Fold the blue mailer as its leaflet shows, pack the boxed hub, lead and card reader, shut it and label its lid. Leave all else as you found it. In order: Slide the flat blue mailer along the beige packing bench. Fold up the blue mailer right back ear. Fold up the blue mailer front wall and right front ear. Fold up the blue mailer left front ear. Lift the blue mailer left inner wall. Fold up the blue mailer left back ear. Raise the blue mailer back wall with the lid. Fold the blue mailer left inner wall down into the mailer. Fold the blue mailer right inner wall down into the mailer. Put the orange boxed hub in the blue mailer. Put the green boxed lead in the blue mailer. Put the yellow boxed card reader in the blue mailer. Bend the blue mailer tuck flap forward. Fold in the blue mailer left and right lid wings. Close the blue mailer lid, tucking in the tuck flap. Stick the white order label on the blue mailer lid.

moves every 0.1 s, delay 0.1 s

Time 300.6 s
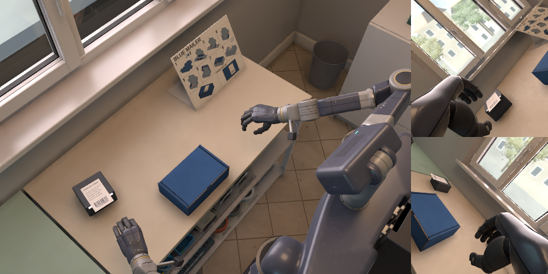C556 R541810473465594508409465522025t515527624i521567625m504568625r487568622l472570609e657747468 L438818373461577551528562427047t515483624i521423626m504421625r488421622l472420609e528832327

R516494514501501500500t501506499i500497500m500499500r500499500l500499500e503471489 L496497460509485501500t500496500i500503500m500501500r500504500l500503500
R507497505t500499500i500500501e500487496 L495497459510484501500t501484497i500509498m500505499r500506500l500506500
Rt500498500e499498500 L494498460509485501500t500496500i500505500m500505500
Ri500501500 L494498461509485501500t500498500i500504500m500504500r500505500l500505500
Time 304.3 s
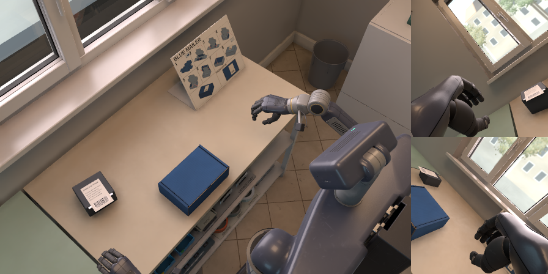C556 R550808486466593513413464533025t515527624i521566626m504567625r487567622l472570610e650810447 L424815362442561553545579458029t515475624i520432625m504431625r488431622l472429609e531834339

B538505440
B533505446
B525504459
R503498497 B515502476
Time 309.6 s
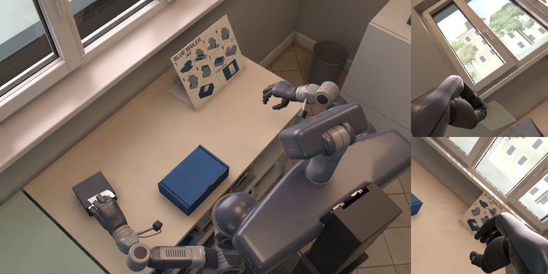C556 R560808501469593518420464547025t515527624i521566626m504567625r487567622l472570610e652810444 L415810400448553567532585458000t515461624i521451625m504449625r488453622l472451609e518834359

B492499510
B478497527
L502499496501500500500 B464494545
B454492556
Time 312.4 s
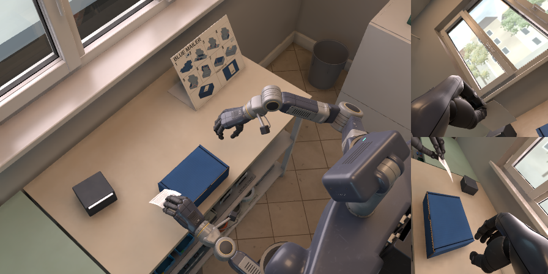C556 R516812466488599502401489492025t515527624i521566626m504567625r487567622l472570610e619791472 L472811404433546557535589470000t515461624i521450625m505449625r488453622l472451609e568830313

R491500497500497498500 L511499517e487503498
R490501497500497498500 L512499519501501501500
R484502495500495497500 L518501529
R478503493500494496500 L524500540501501501500
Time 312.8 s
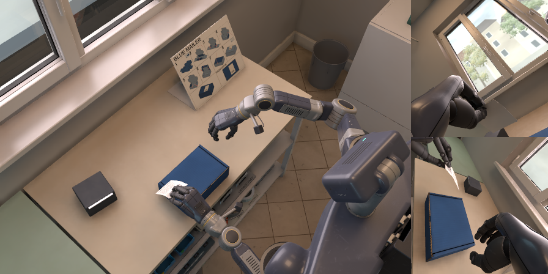C556 R512812464492600501401492487025t515527624i521566626m504567625r487567622l472570610e612788474 L477811413433545559534589471000t515461624i521450625m505449625r488453622l472451609e561831313

R476505493501493495500 L526501545501501501500
R477507492501493495500 L526501545
R478509491500493495500 L527503545500501501500
R480511490500493495500 L526508542i500504498m500506497
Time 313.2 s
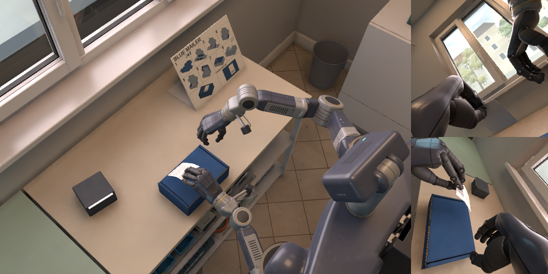C556 R501815461499600502403500476025t515527624i521566626m504567625r487567622l472570610e599785473 L488812433433544560533590471000t515461624i521450625m505449625r488453622l472451609e545834322

R483514489501494496500 L518524529
R485517488501496498500e482499495 L511538514
R488518488500498499500 L509540501
R490517488 L510534493
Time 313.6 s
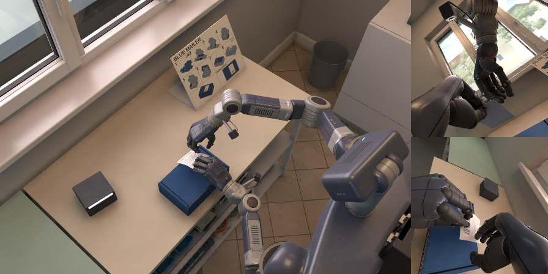C556 R495821458505600502405505469025t515527624i521566626m504567625r487567622l472570610e592784472 L494822444433543560532590471000t515461624i521451625m504449625r488453622l472451609e539834327

R493517489 L508525491
R494514492 L506517493
R495511493 L505513495
R496509494 L504510496
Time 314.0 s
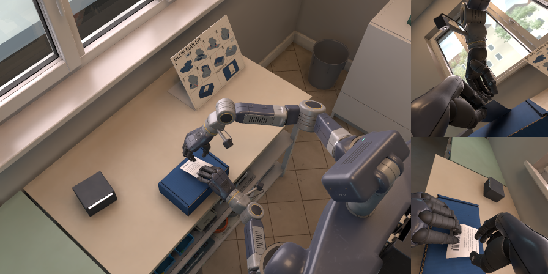C556 R491829453505600502405506469025t515527624i521566626m504567625r487567622l472570610e589787469 L498834441433543560532590471000t515461624i521451625m504449625r488453622l472451609e542834324

R498505496
L501501499
hold
hold
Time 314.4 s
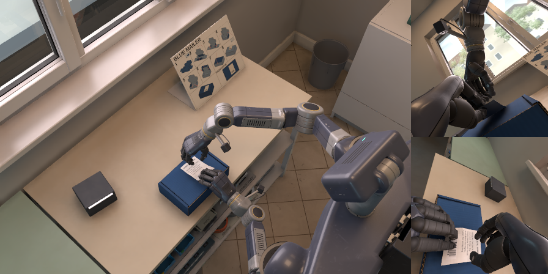C556 R490831452505600502405505469025t515527624i521566626m504567625r487567622l472570610e588788468 L498836441433543560532590471000t515461624i521451625m504449625r488453622l472451609e542834323

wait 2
R500499499
L499500499
hold
R500499500
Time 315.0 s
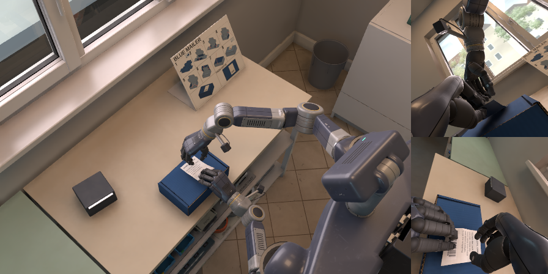C556 R490831452505600502405505469025t515527624i521566626m504567625r487567622l472570610e587788468 L498836441433543560532590471000t515461624i521451625m504449625r488453622l472451609e542834323

hold
hold
R501504499 L501499499
R501510499 L501498498
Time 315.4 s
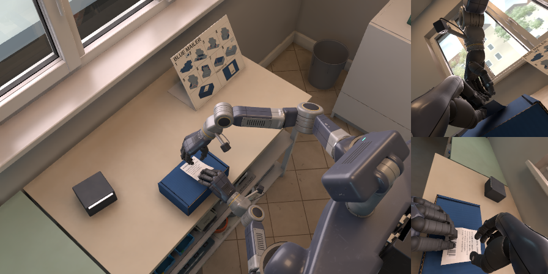C556 R489831452505600502405505469025t515527624i521566626m504567625r487567622l472570610e587788468 L498837441433543560532590471000t515461624i521451625m504449625r488453622l472451609e542834323

R500512499 L502498498
R500512499 L501498498
R501514499
R501515499e501504498
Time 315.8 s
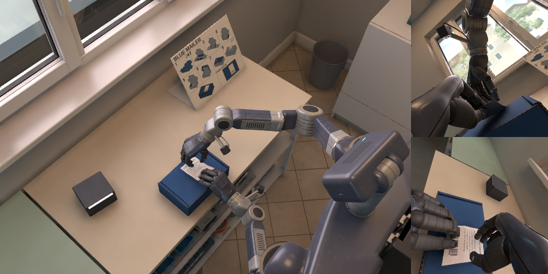C556 R489836452505600502405505469025t515527624i521566626m504567625r487567622l472570610e588791467 L499836440433543560532590471000t515461624i521451625m504449625r488453622l472451609e543834323

R500512499 L500498499
R501510499 L500497500
R501511499 L500496500
R501513499 Lt501489496i500502499m500504497
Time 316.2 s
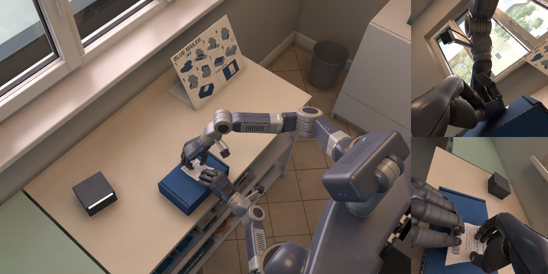C556 R489841452505600502405505469024t515527624i521566625m504567625r487567622l472570610e588792467 L498836440433544560532590471000t515462624i521451625m504449625r488453622l472451609e543834323

R502513499t501500501 Lt501496499i500501500m500501499
Ri500502500 Lt500499500i500499501m500498501r500499500l500499500
Rt502502500i500499500m500499500 Lt500500499i500497501m500496501r500497500l500497500
Rt502507499i500497500m500498500 Lt500499499i500496501m500495501r500496500l500496500
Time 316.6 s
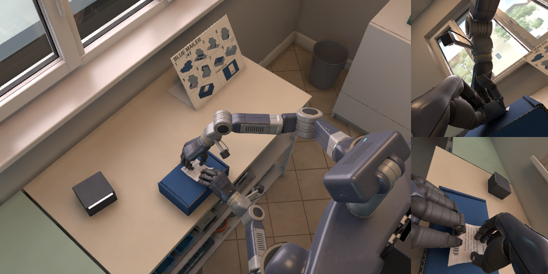C556 R489841452504600502405505469024t514527624i521565625m504567625r487567622l472570610e588792466 L498835440433543560532590471003t515468626i521451625m504449625r488453622l472451609e542834323

Rt502510498i500496499m500498500 Lt500499498i500494501m500495500r500495500l500495500
Ri500497499 Lt501503499i500487501m500491500r500490500l500488500
Rt502505499i500499500 Lt501503499i500491500
Rt501499501i500501501m500501501 Lt501502499i500489500r500491500
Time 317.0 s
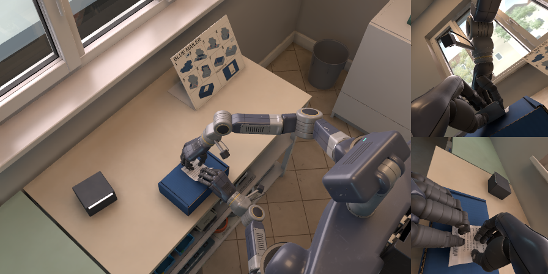C556 R489842452504600502405504469015t514533623i521562624m504564624r487567622l472570610e588793466 L498835440433543560532590471011t514471625i521446627m504443625r488446622l472444609e542834323

Rt501497501i500502501 Li500496499l500497500
Rt501496501i500503501 Lt501499499
L502500498t501498499
Rt501495501i500504501 L504500497
